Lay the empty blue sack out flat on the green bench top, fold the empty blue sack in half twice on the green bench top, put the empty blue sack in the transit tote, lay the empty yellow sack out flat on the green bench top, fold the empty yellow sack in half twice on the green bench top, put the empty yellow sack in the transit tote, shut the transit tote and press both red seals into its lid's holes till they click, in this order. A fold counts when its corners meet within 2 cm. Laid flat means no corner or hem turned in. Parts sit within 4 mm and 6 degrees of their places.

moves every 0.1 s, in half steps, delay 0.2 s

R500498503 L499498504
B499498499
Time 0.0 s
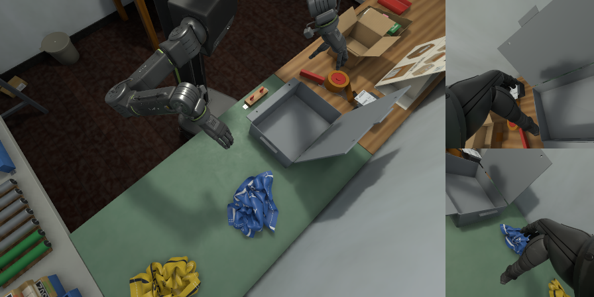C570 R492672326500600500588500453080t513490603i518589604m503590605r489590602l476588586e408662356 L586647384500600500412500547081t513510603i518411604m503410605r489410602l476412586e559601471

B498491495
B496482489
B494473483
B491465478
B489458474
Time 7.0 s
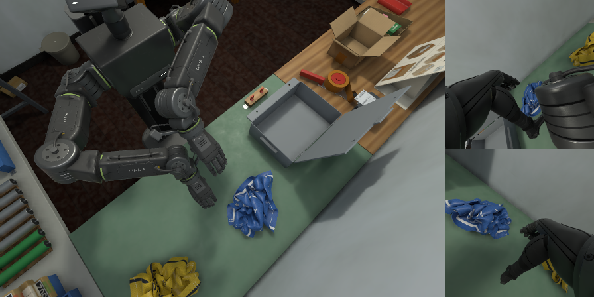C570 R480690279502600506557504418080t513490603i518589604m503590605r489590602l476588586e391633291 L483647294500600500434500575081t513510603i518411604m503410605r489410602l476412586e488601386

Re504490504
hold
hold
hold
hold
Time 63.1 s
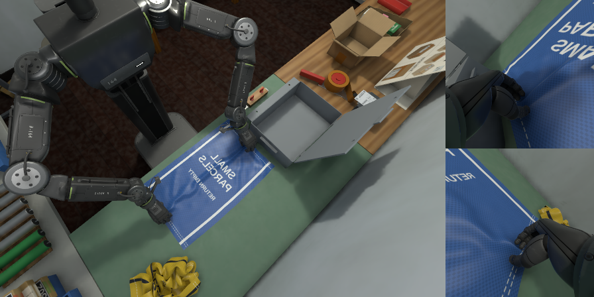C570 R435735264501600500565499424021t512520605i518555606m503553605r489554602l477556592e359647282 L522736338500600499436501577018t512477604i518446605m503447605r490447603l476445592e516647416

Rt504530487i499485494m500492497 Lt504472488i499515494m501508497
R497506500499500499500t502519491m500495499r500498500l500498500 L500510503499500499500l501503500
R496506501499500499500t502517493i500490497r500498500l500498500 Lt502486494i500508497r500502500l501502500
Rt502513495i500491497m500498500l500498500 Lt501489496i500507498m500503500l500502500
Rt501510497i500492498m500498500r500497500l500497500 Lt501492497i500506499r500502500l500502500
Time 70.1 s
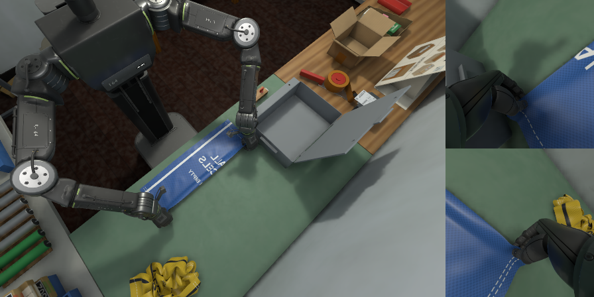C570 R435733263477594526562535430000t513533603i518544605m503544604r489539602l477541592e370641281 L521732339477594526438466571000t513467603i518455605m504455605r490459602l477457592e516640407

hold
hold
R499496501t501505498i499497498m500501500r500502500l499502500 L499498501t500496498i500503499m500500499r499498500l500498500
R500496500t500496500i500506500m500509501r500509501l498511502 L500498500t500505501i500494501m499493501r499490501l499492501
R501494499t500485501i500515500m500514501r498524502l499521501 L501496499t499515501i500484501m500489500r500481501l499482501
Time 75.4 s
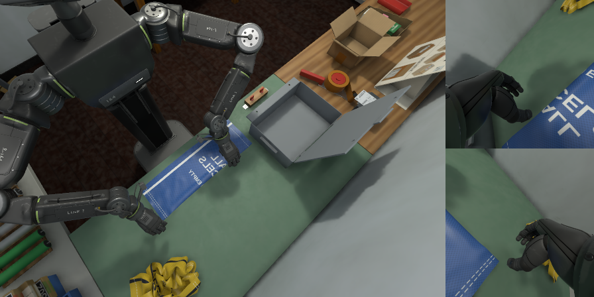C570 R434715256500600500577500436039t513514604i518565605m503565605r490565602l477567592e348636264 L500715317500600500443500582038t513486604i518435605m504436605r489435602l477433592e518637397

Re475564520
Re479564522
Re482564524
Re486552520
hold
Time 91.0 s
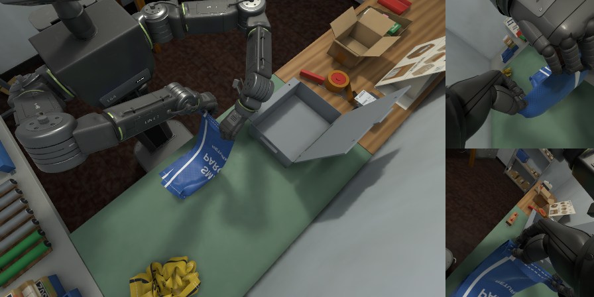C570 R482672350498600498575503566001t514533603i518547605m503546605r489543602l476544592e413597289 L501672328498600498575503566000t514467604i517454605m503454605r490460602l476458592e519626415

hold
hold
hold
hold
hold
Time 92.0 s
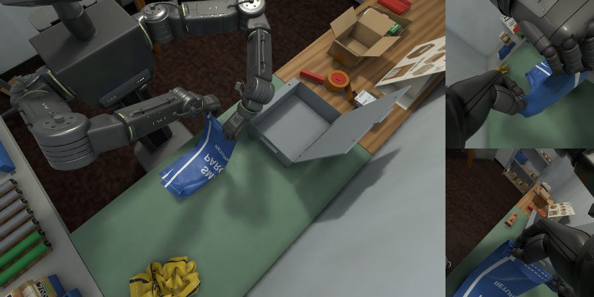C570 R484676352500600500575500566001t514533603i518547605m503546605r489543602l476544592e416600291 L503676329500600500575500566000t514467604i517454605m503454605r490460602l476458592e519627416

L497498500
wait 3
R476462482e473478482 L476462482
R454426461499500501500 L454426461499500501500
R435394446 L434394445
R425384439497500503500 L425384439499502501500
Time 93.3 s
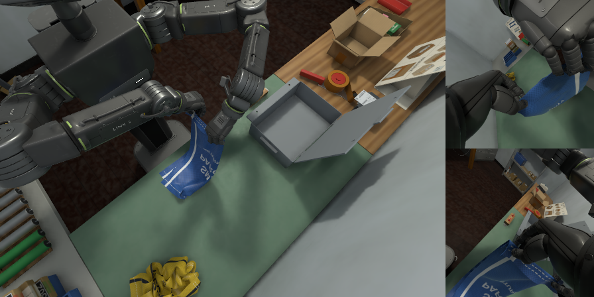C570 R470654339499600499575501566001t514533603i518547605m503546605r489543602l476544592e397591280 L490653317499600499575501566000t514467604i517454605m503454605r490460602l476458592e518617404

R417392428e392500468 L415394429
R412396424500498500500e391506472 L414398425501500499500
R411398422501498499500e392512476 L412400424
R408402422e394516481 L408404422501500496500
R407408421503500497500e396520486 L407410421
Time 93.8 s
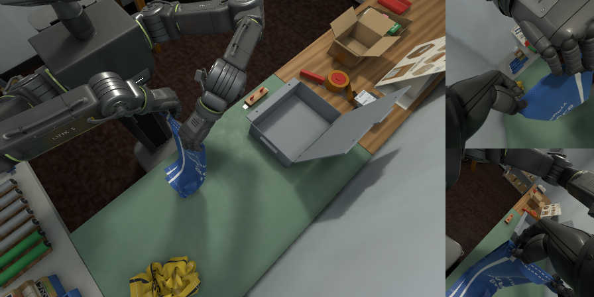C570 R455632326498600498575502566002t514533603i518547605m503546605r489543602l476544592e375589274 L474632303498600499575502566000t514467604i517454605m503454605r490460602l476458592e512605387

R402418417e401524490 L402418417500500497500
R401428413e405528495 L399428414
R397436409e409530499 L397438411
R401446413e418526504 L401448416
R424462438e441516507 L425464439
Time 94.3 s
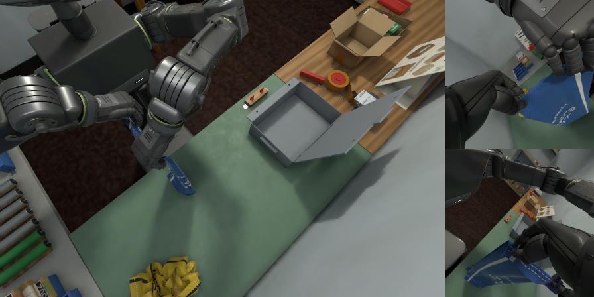C570 R437615310501600500575499566002t514533603i518547605m503546605r489543602l476544592e354593271 L456614287500600500575500566000t514467604i517454605m503454605r490460602l476458592e497593367

R457478467
R484490490
hold
hold
hold
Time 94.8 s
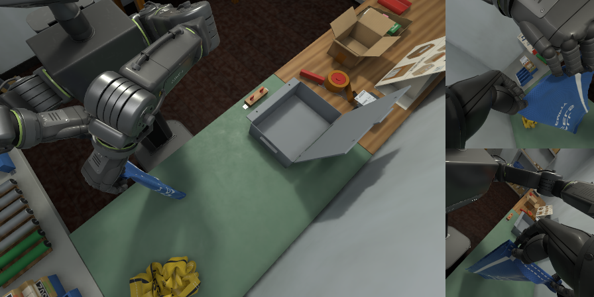C570 R423608298501600500575499566002t514533603i518547605m503546605r489543602l476544592e342597272 L442608275500600501575499566000t514467604i517454605m503454605r490460602l476458592e482590356

hold
hold
R496498504 L499498504
hold
hold
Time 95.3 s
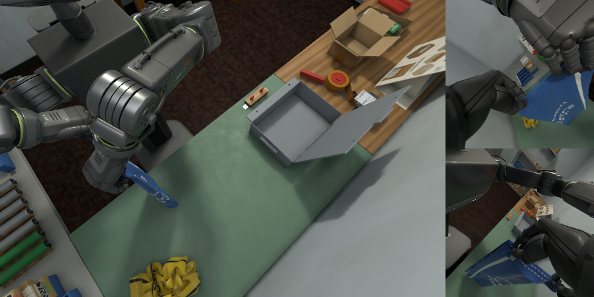C570 R423607298500600500575500566002t514533603i518547605m503546605r489543602l476544592e342597272 L442608275500600500575500566000t514467604i517454605m503454605r490460602l476458592e482590355

hold
hold
hold
hold
hold
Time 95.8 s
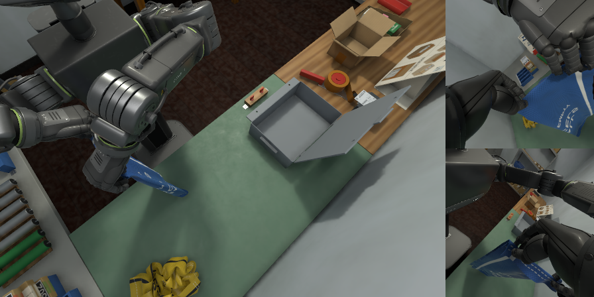C570 R423607298500600500575500566001t514533603i518547605m503546605r489543602l476544592e342597272 L442607275500600500575500566000t514467604i517454605m503454605r490460602l476458592e482590356

hold
hold
hold
hold
hold
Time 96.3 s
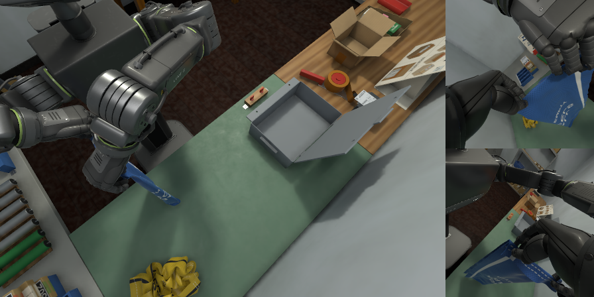C570 R423607298500600500575500566001t514533603i518547605m503546605r489543602l476544592e342597272 L442607275500600500575500566000t514467604i517454605m503454605r490460602l476458592e482590356

hold
hold
hold
hold
hold
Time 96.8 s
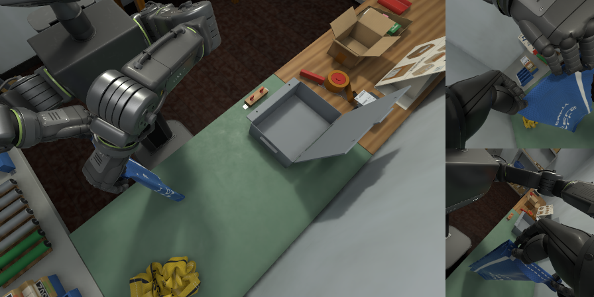C570 R423607298500600500575500566001t514533603i518547605m503546605r489543602l476544592e342597272 L442607275500600500575500566000t514467604i517454605m503454605r490460602l476458592e482590356

hold
hold
hold
hold
hold
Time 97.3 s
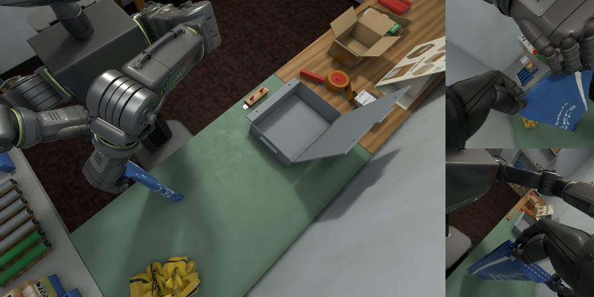C570 R423607298500600500575500566001t514533603i518547605m503546605r489543602l476544592e342597272 L442607275500600500575500566000t514467604i517454605m503454605r490460602l476458592e482590356

hold
hold
hold
hold
hold
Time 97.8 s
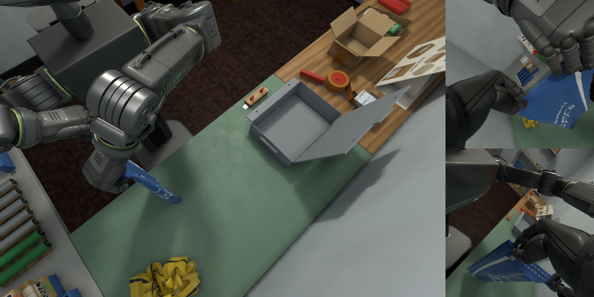C570 R423607298500600500575500566001t514533603i518547605m503546605r489543602l476544592e342597272 L442607275500600500575500566000t514467604i517454605m503454605r490460602l476458592e482590356

hold
hold
hold
hold
hold
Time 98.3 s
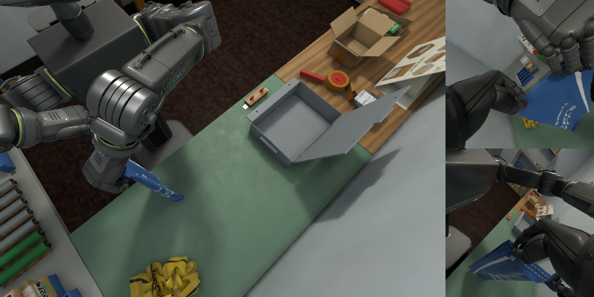C570 R423607298500600500575500566001t514533603i518547605m503546605r489543602l476544592e342597272 L442607275500600500575500566000t514467604i517454605m503454605r490460602l476458592e482590356

hold
hold
hold
hold
hold
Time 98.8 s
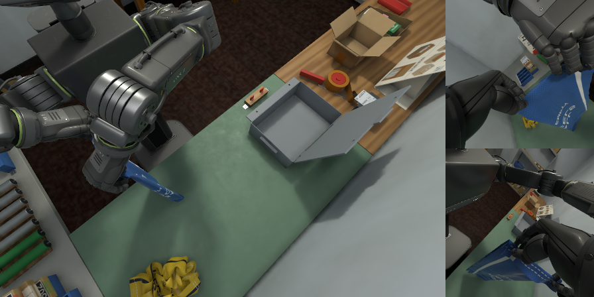C570 R423607298500600500575500566001t514533603i518547605m503546605r489543602l476544592e342597272 L442607275500600500575500566000t514467604i517454605m503454605r490460602l476458592e482590356

hold
hold
hold
hold
hold
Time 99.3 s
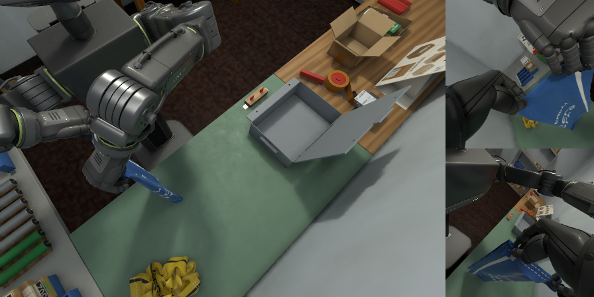C570 R423607298500600500575500566001t514533603i518547605m503546605r489543602l476544592e342597272 L442607275500600500575500566000t514467604i517454605m503454605r490460602l476458592e482590356

hold
hold
hold
hold
hold
hold
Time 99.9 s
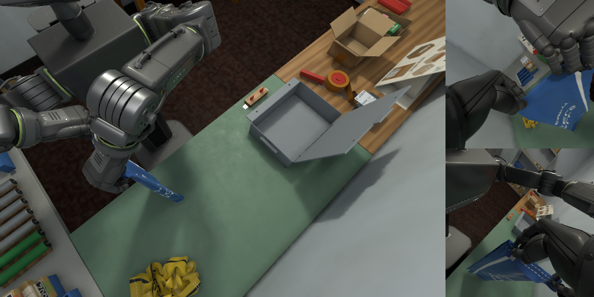C570 R423607298500600500575500566001t514533603i518547605m503546605r489543602l476544592e342597272 L442607275500600500575500566000t514467604i517454605m503454605r490460602l476458592e482590356

R467506474501500499500e456496516 L467504474497500503500e466500475
R438514446e419488538 L440510450496500504500e438506454
R431524439503500497500e413496538 L434516445493500507500e441512454
R450528460503500497500e444504524 L451522464493500507500
R504532507e493494507 L506528511492498509500
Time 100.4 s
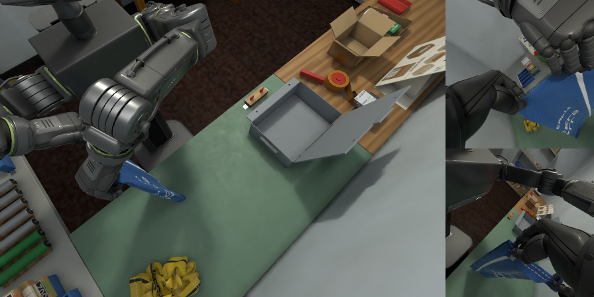C570 R418609294501600500575499566001t514533603i518547605m503546605r489543602l476544592e337596274 L438608271498600499575502566000t514467604i517454605m503454605r490460602l476458592e478589353

R560532555497500503500e537468499 L560532555492498509500
R598532589494500506500e571446499 L601532589
R611534604493500507500e592436503 L614534604494500506500
R608538604493500507500e605444501 L609536606
R601542600494500506500e616452501 L601542600
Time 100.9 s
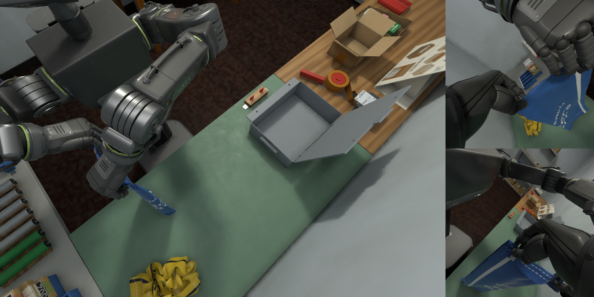C570 R420615295501600501575499566001t514533603i518547605m503546605r489543602l476544592e335592277 L440613273494600494574508566000t514467604i517454605m503454605r490460602l476458592e486592357

R598548597496500504500e625458506 L598548597
R601554597497500503500e628458515 L599556596
R601562597497500503500e628464523 L602564596
R598566597e629470530 L601570594
R595574594e628480534 L595578592
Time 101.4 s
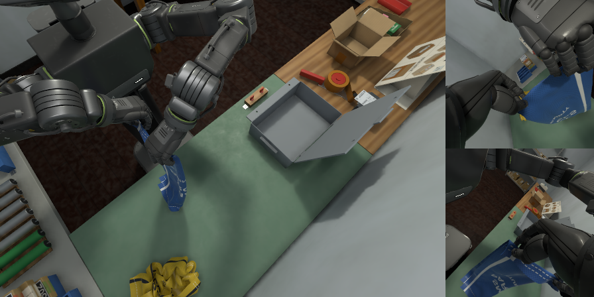C570 R443624316495600496575507566002t514533603i518547605m503546605r489543602l476544592e357581278 L463623293493599493574511566000t514467604i517454605m503454605r490460602l476458592e506599377

R589580589e625490537 L591584587503500497500
R584588583e625500540 L584592583
R579594579 L581598578506500497500
R576602576501500496500e621530533 L576604574506502497500
R572608572503500494500e618540536 L572608569507502496500
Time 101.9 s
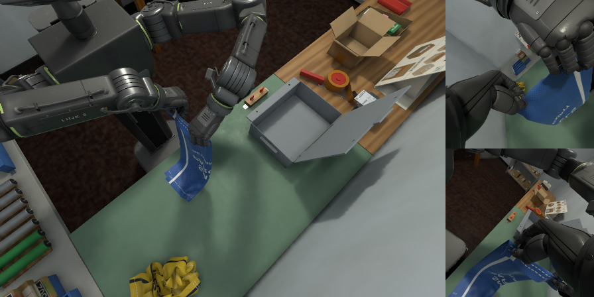C570 R462640333493600495575508566002t514533603i518547605m503546605r489543602l476544592e382577285 L482639311493600493574510566001t514467604i517454605m503454605r490460602l476458592e516609397

R568614568e612546539 L568612565506500494500
R562618565506500494500e607546548 L563616561507500493500
R556622560507500493500e600558543 L556620557508500491500
R549620553508500489500e588568532 L549618550508500491500
R533588538507500490500e561558517 L533588535506500491500
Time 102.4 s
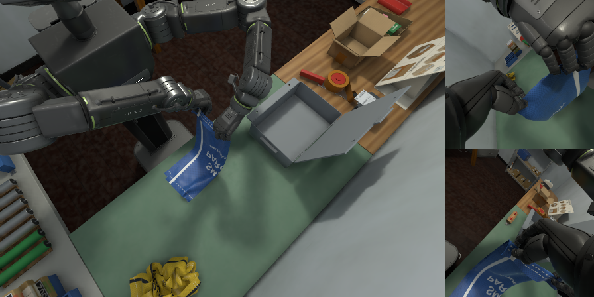C570 R477662346495600496575506566002t514533603i518547605m503546605r489543602l476544592e405583293 L497662324496600497575505566001t514467604i517454605m503454605r490460602l476458592e519620411

R515550522
hold
R496504504 L496502501501500499500
hold
hold
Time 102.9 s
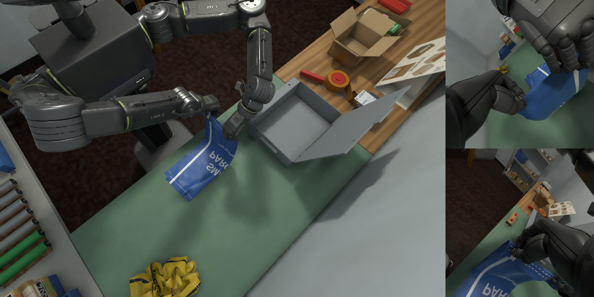C570 R483676351499600500575501566001t514533603i518547605m503546605r489543602l476544592e417592297 L503676329500600500575500566001t514467604i517454605m503454605r490460602l476458592e519626416

hold
R499500501
R500498500 L499498499
hold
L499498499
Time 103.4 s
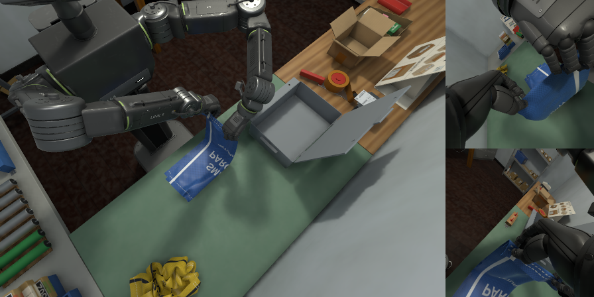C570 R483676351499600500575501566001t514533603i518547605m503546605r489543602l476544592e417592297 L503676329500600500575500566001t514467604i517454605m503454605r490460602l476458592e519626416

hold
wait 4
R476466482e470500465 L474462481
R454434461 L453426460
R434406442 L432396440
R424396435 L424386435e496444432
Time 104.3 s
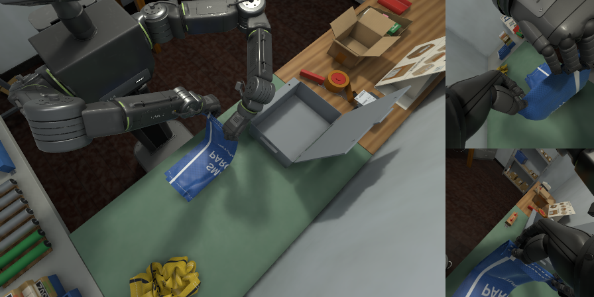C570 R483676351499600500575501566001t514533603i518547605m503546605r489543602l476544592e416592296 L503675329500600500575500566001t514467604i517454605m503454605r490460602l476458592e519626416

R422392434 L421384435
R424392435 L424384438
R424394435e384492444 L424386438
R422396434e383496451 L424386435
R420400431e385500458 L418388432
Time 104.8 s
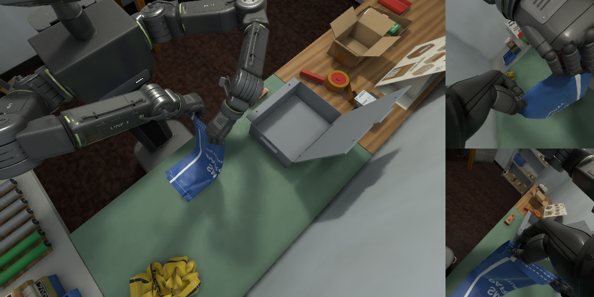C570 R470655339500600500575500566001t514533603i518547605m503546605r489543602l476544592e396587283 L489654317500600500575500566001t514467604i517454605m503454605r490460602l476458592e518615403

R418404429e386508462 L415390429
R415408427e388512469 L414394428
R414412425e391516475 L414398428
R412414424e392518482 L412400427
R412416424e398522488 L410404427
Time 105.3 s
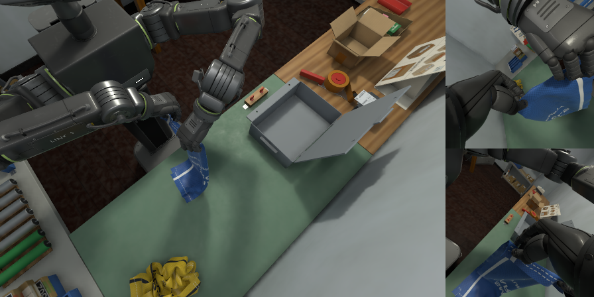C570 R455636326500600500575500566001t514533603i518547605m503546605r489543602l476544592e373587275 L474632303500600501575500566001t514467604i517454605m503454605r490460602l476458592e511603387

R408422420e402528492 L405410423
R404430415e404530496 L401420418
R398440410e402532500 L398434413
R397450409e405534506 L395446410
R399458411e415536507 L399456414e377480409
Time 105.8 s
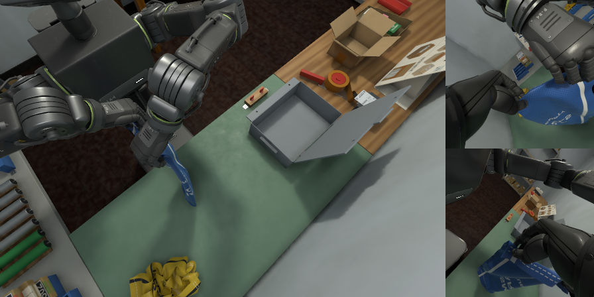C570 R437620310500600500575500566001t514533603i518547605m503546605r489543602l476544592e352592273 L456613288500600501575500566000t514467604i517454605m503454605r490460602l476458592e496592368

R407462418e423518520 L405462420e366482418
R425470436e435496529 L425470436e381490436
R453480463e458484526 L454480464
L480490486
R496494499499500501500
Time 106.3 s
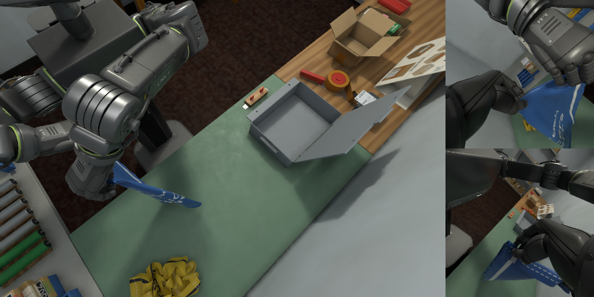C570 R418612292500600500575499566001t514533603i518547605m503546605r489543602l476544592e334597275 L436604270500600501575499566000t514467604i517454605m503454605r490460602l476458592e472587351

hold
hold
hold
hold
hold
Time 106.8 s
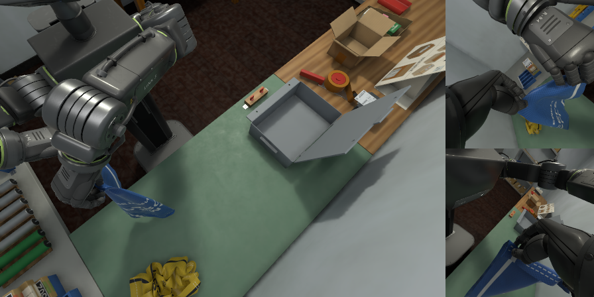C570 R415611290500600500575500566001t514533603i518547605m503546605r489543602l476544592e332595277 L434603268500600500575500566000t514467604i517454605m503454605r490460602l476458592e467587349

hold
hold
hold
hold
hold
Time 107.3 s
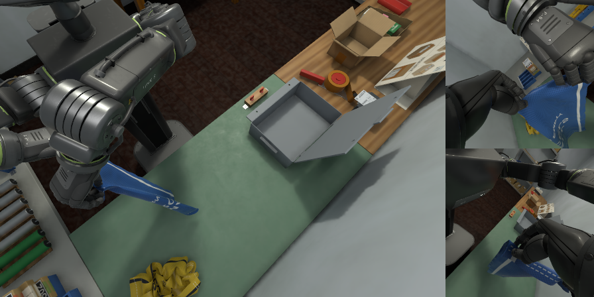C570 R415611290500600500575500566001t514533603i518547605m503546605r489543602l476544592e332595278 L434603268500600500575500566000t514467604i517454605m503454605r490460602l476458592e467587349

hold
hold
hold
hold
hold
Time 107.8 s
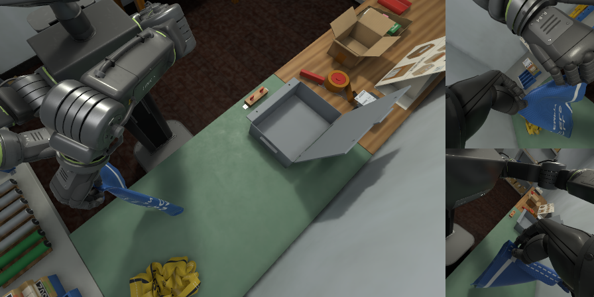C570 R415611290500600500575500566001t514533603i518547605m503546605r489543602l476544592e332595277 L434603268500600500575500566000t514467604i517454605m503454605r490460602l476458592e467587349

hold
hold
hold
hold
hold
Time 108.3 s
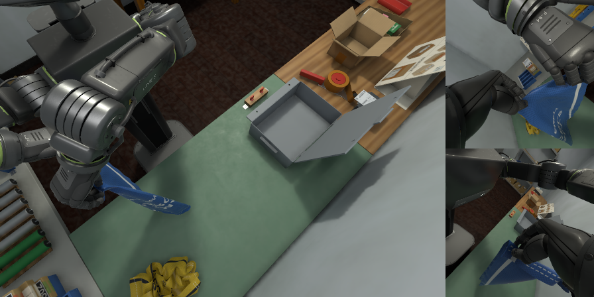C570 R415611290500600500575500566001t514533603i518547605m503546605r489543602l476544592e332595277 L434603268500600500575500566000t514467604i517454605m503454605r490460602l476458592e467587349

hold
hold
hold
hold
hold
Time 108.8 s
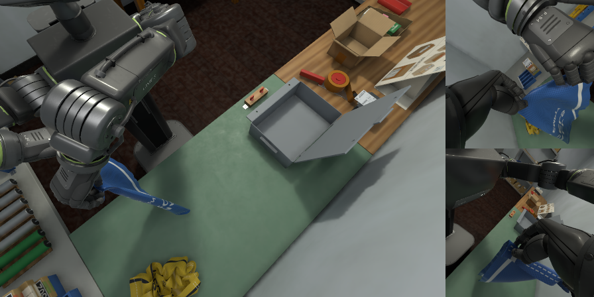C570 R415611290500600500575500566001t514533603i518547605m503546605r489543602l476544592e332595277 L434603268500600500575500566000t514467604i517454605m503454605r490460602l476458592e467587349

hold
hold
hold
hold
hold
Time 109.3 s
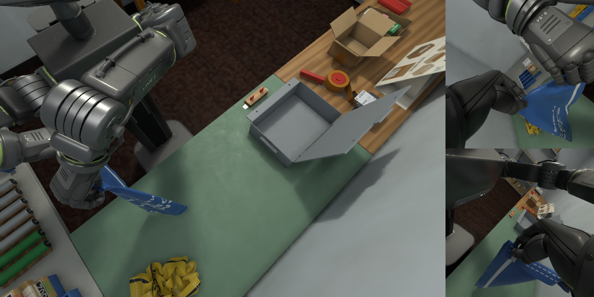C570 R415611290500600500575500566001t514533603i518547605m503546605r489543602l476544592e332595277 L434603268500600500575500566000t514467604i517454605m503454605r490460602l476458592e467587349

hold
hold
hold
hold
hold
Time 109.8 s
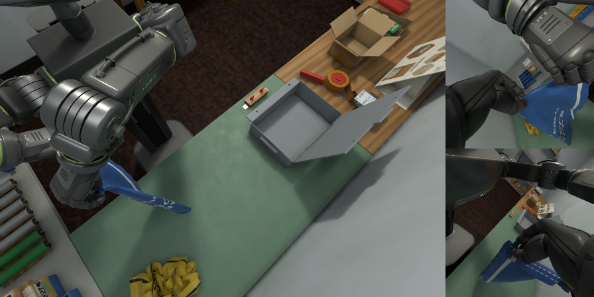C570 R415611290500600500575500566001t514533603i518547605m503546605r489543602l476544592e332595277 L434603268500600500575500566000t514467604i517454605m503454605r490460602l476458592e467587349

hold
hold
hold
hold
hold
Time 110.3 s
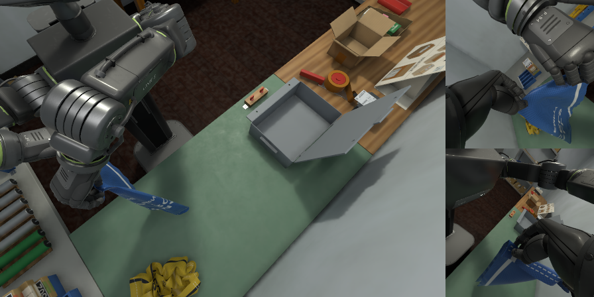C570 R415611290500600500575500566001t514533603i518547605m503546605r489543602l476544592e332595277 L434603268500600500575500566000t514467604i517454605m503454605r490460602l476458592e467587349

hold
hold
hold
hold
hold
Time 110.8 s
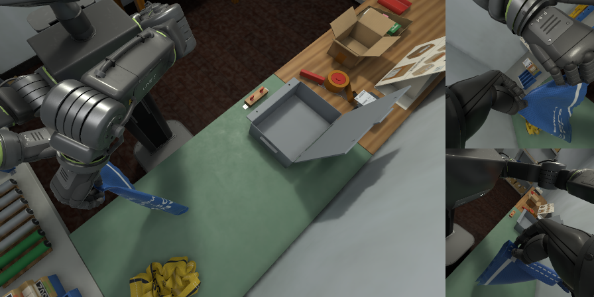C570 R415611290500600500575500566001t514533603i518547605m503546605r489543602l476544592e332595277 L434603268500600500575500566000t514467604i517454605m503454605r490460602l476458592e467587349

hold
hold
hold
R490490496503500497500e487492510 L494510497497512503500
R480482489504500496500e476480524 L487520488494524506500
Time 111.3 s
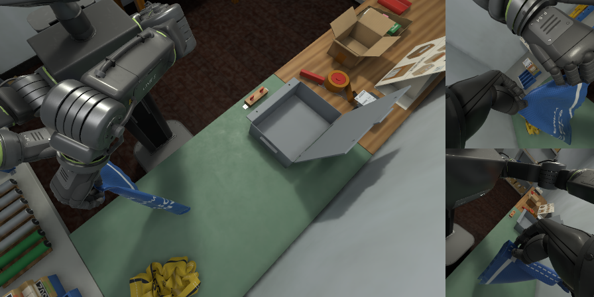C570 R415611290500600500575500566001t514533603i518547605m503546605r489543602l476544592e332595277 L434603268500600500575500566000t514467604i517454605m503454605r490460602l476458592e467587349

R473474482506500494500e468466539 L481532479494534509500
R470472479506500494500e468460544 L478534479494536509500e447528466
R477478486e478468534 L484524485494526506500e453514477
Re488480521 Le469502489
hold
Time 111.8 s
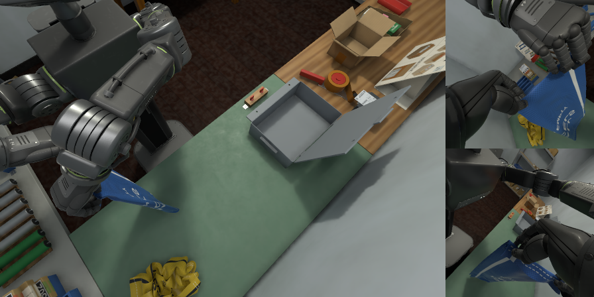C570 R411608288503600503575496566001t514533603i518547605m503546605r489543602l476544592e327591282 L431607265496600498584504555000t514467604i517454605m503454605r490460602l476458592e463592345

R501496504
L503500506499500501500
hold
hold
hold
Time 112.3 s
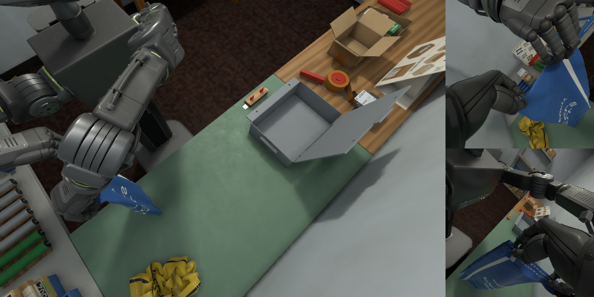C570 R410606286503600504575495566001t514533603i518547605m503546605r489544603l476544592e326588285 L430608264495600497587506549000t514467604i517454605m503454605r490460602l476458592e460591344

hold
hold
hold
hold
hold
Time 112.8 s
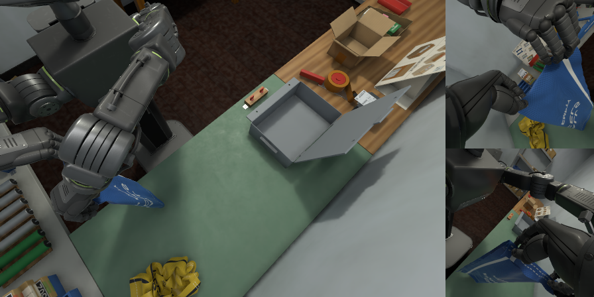C570 R410606286503600504575495566001t514533603i518547605m503546605r489544603l476544592e326588285 L430609264494600496587507549000t514467604i517454605m503454605r490460602l476458592e461591344

hold
hold
hold
hold
hold
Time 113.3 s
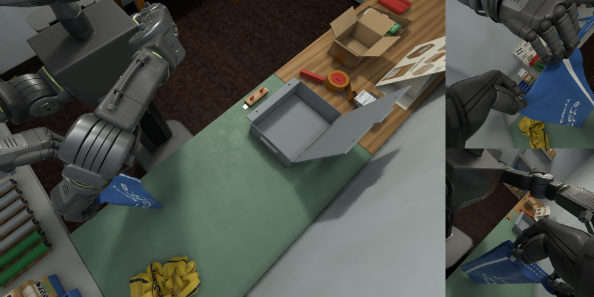C570 R410606286503600504575495566001t514533603i518547605m503546605r489544603l476544592e326588285 L430609264494600496587507549000t514467604i517454605m503454605r490460602l476458592e461591344

hold
hold
hold
hold
hold
